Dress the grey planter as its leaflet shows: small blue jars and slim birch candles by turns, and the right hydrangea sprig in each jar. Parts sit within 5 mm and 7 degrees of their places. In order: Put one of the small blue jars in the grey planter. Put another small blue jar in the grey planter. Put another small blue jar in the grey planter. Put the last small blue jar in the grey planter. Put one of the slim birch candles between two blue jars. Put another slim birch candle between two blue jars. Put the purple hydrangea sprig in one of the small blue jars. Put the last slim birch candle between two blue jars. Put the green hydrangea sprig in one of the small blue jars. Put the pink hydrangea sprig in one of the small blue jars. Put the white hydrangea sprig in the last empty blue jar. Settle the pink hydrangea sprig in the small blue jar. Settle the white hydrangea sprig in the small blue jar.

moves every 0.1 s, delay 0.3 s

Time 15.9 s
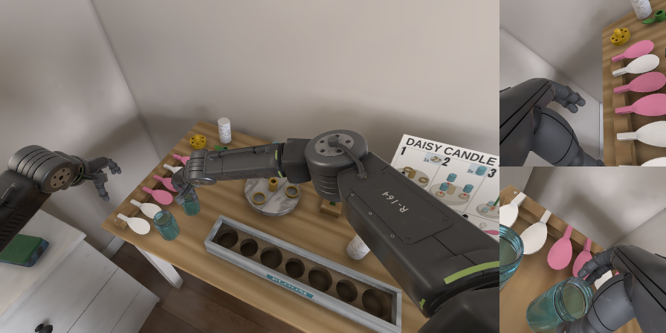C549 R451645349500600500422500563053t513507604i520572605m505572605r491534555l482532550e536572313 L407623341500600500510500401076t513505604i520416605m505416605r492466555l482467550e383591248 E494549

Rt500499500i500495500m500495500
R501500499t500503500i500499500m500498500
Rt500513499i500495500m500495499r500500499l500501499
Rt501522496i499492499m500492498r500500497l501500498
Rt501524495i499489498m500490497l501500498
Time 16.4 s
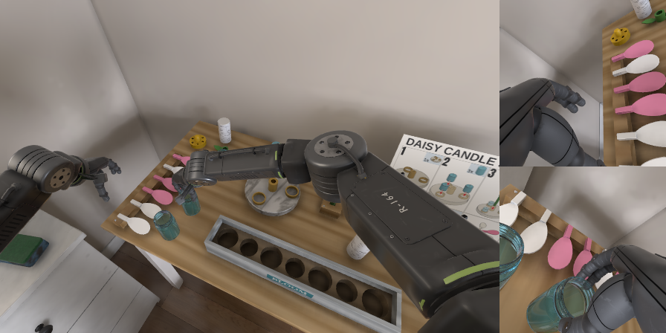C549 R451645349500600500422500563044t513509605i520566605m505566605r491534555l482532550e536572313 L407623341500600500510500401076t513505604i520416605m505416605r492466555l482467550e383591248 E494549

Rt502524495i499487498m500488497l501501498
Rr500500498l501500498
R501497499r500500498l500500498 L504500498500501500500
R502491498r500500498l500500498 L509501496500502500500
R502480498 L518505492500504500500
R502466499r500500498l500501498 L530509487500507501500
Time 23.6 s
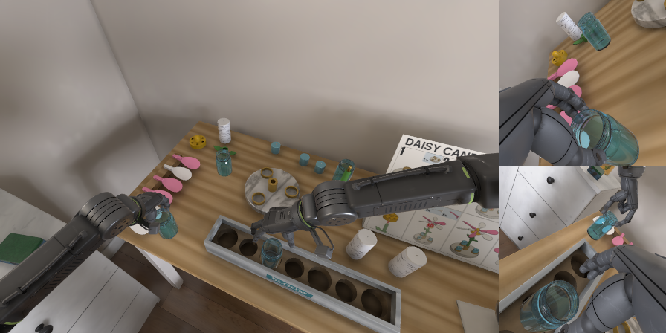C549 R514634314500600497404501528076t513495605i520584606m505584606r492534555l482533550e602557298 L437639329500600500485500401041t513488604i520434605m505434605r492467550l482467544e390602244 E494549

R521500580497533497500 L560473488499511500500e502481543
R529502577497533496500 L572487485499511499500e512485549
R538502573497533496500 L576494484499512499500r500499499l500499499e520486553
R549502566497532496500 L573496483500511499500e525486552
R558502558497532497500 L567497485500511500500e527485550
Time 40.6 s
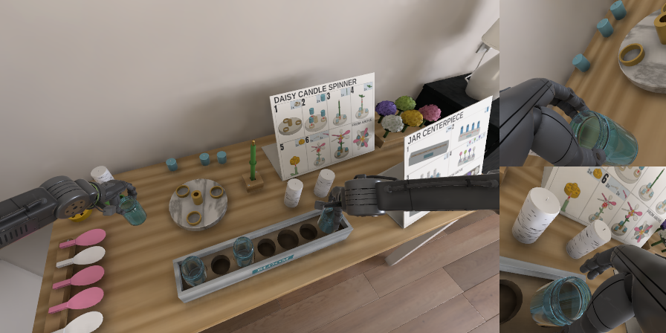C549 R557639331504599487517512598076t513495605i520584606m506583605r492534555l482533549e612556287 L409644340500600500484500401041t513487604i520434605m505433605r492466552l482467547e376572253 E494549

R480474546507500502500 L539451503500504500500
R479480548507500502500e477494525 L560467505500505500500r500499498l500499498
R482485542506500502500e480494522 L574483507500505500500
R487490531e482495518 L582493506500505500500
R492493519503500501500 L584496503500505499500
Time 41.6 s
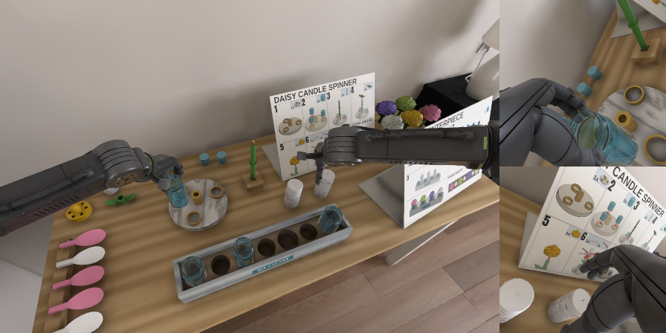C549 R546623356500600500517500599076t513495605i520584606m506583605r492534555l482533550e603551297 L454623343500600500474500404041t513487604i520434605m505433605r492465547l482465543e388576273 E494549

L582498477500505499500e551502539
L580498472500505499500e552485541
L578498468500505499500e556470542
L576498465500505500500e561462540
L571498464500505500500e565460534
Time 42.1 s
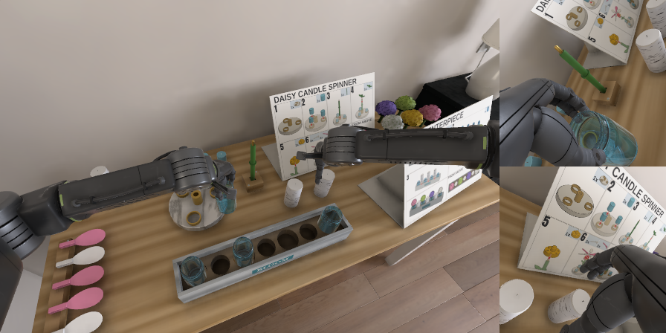C549 R546623356500600500517500599076t513495605i520584606m506583605r492534555l482533550e603551297 L489623336500600500467500406041t513487604i520434605m505433605r492465547l482465543e408579290 E494549

L566498465500505500500e566467525
L555498470500504500500e558476516
L541498477500503500500e543485509
L524499485
L511499492
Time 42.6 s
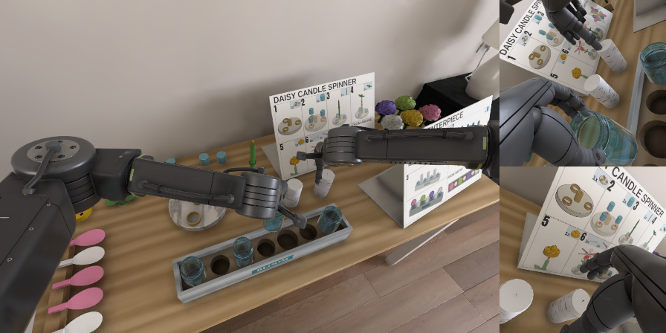C549 R546623356500600500517500599076t513495605i520584606m506583605r492534555l482533550e603551297 L519623322500600500460500408041t513487604i520434605m505433605r492465547l482465542e434565304 E494549

hold
hold
hold
hold
hold
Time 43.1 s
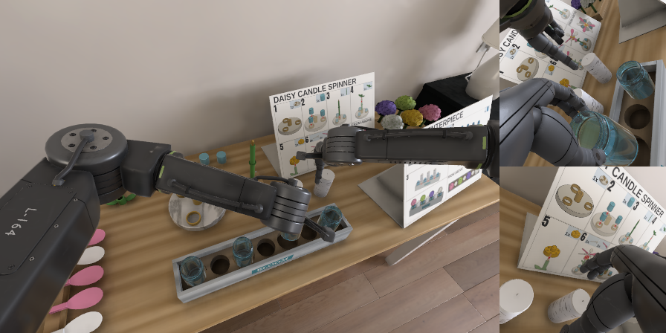C549 R546623356500600500517500599076t513495605i520584606m506583605r492534555l482533550e603551297 L525623319500600500459500409041t513487604i520434605m505433605r492465547l482465542e441563305 E494549

hold
L498498499
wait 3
L499506498
L500514497499500500500
L500522497
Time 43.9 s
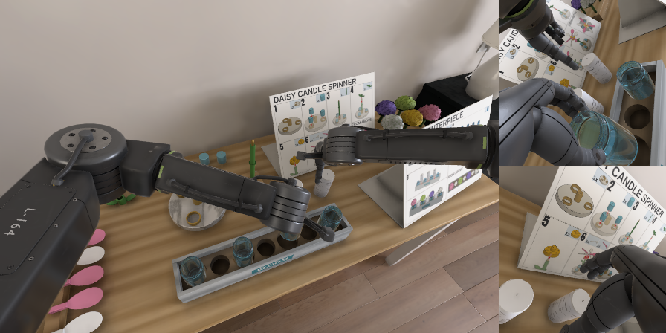C549 R546623356500600500517500599076t513495605i520584606m506583605r492534555l482533550e603551297 L525623319500600500459500409041t513487604i520434605m505433605r492465547l482465542e441563305 E494549

L500526498
L499524498
L499520498
L499514499
L499511499
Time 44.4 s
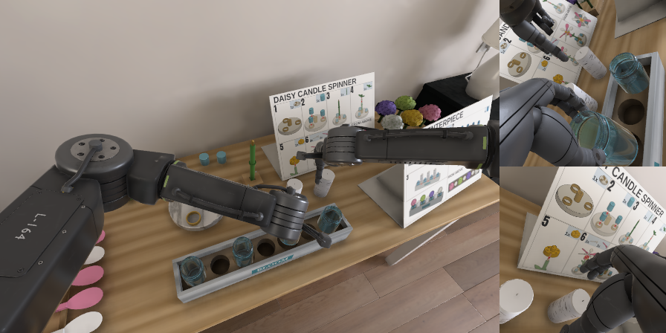C549 R546623356500600500517500599076t513495605i520584606m506583605r492534555l482533550e603551297 L525631318500600499459499409041t513487604i520434605m505433605r492465547l482465542e442568304 E494549

L499510499e502504499
L499511499e502504499
L499512499e502504499
L500512499
L499510499
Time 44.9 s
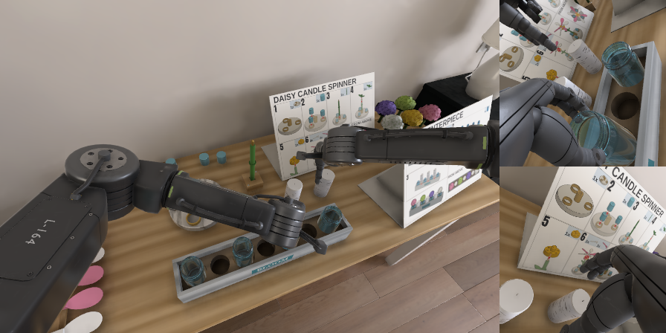C549 R546623356500600500517500599076t513495605i520584606m506583605r492534555l482533550e603551297 L525637318500600499459499409041t513487604i520434605m505433605r492465547l482465542e442572303 E494549

L499509498
L499506499
L499504499
hold
hold
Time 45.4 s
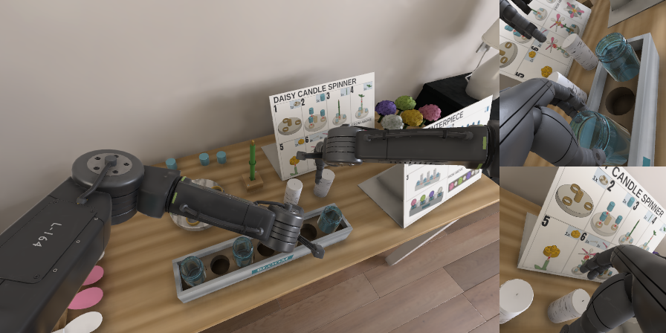C549 R546623356500600500517500599076t513495605i520584606m506583605r492534555l482533550e603551297 L525642318500600499459499409041t513487604i520434605m505433605r492465547l482465542e443574303 E494549

hold
L499498499t500482497i498509499m501509498r500499500
L499497499t500494500i499503500m500503500
L499496499t500501500i500499500m500499500r500501500
R498500499 L499495499t500501500i501499500m499499500r500501500
R494503499500497500500 L499487499t500501500i501498500m500498500
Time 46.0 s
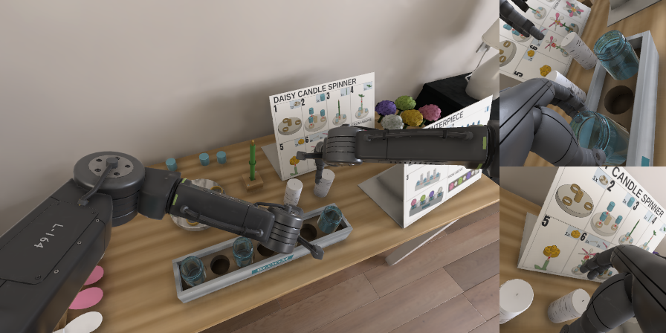C549 R546623356500600500517500599076t513495605i520584606m506583605r492534555l482533550e603551297 L525642318500600499459499409042t513488605i519434605m506433605r492464547l482465542e443574303 E494549

R487509500500492500500 L496478499500499500500t500502500i500498500m500498500
R476518500500486500500 L478471502500496500500t500506500i500495500m500495500r500500501l500500501
R467525501500481500500 L457471504500492500500t500510500i500490500m500490500r500502502l501502502e462479501
R467524501501481500500 L438479507500490500500t500514500i500487500m500485500r500501505l500501503e446476497
R474519500501485500500 L426489507500489500500t500510500i500489500m500490500l500501505e441471493
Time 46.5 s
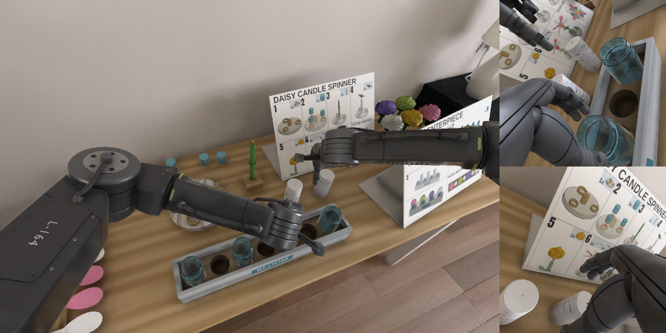C549 R542626356500600500510500600076t513495605i520584606m506583605r492534555l482533550e601552299 L523636319500600499461499408050t513492605i520431605m505429605r492465547l482465543e440571303 E494549

R485511499501491500500 L421497507500489500500r500500503l500501504e438477486
L421500508500489501500l500500503e436481480
R498500499 L420501508500489501500r500500502e437486473
L420501509499489501500l500500501e436490466
L420502511499489501500r499500503l501501501e439496460
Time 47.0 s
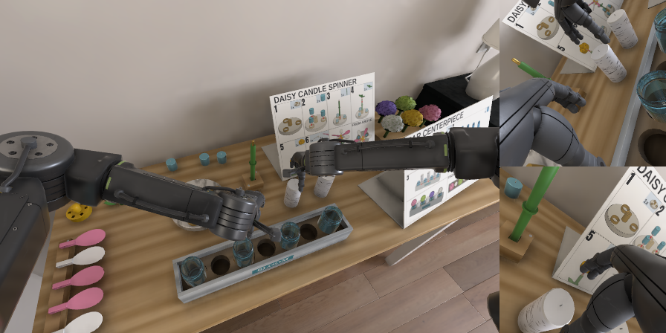C549 R533634357500600500490500600076t513495605i520584606m506583605r492534555l482533550e596556302 L495631322501600500475500403077t512505605i520416605m505416605r492466552l482467548e417562299 E494549

L420502513500489500500e444497456
L421502516500489500500e452493457
L422501519500489501500e460492459
L424501523500489501500e468492463
L425501525500489501500e474491467
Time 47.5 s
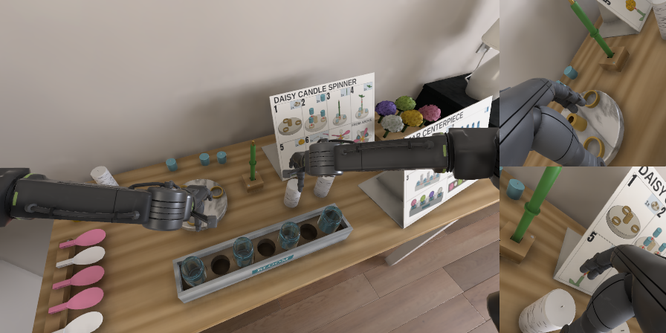C549 R533634357500600500490500599076t513495605i520584606m506583605r492534555l482533550e596556302 L462632327501600500490500400077t512505605i520416605m505416605r491467556l482467550e392559283 E494549

L426501529501489500500e481493473
L427501531501488500500e487492481
L429501534501488500500e493495489
L430501537500489501500
L431500539500489501500
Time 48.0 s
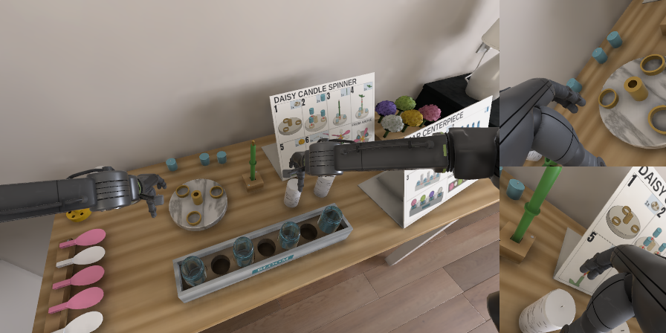C549 R533634357500600500490500599076t513495605i520584606m506583605r492534555l482533550e596556303 L430633339501600499506499400077t512505605i520416605m505416605r491467556l482467550e381555269 E494549

L432500540501489501500
L433500541501489501500
L434500541501489501500e514504521
L437499539501489501500e518505526
L443499535501490501500
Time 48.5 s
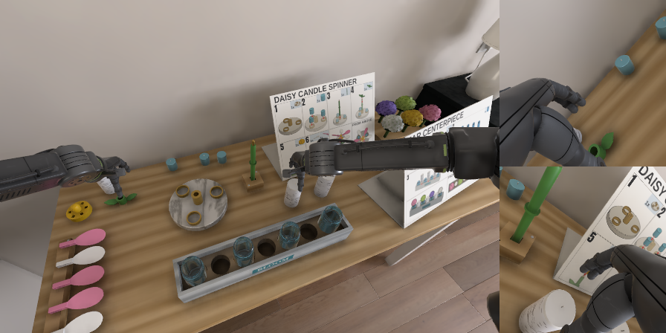C549 R533633357500600500490500599076t513495605i520584606m506583605r492534555l482533550e596555302 L400634355501600499522499402077t512505605i520416605m505416605r491467556l482467550e381554270 E494549

L457499527501492501500
L471499519501495501500
L485500510
L494500504501499501500
hold
